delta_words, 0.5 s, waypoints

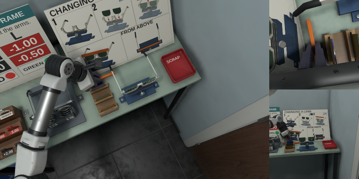R -138 860 328, 37 91 17, 42 0 -91, 8. Camera 880, 1 95 31, 100 -1 0

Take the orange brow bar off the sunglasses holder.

R left 1 down 5 tipaway 0 open 11
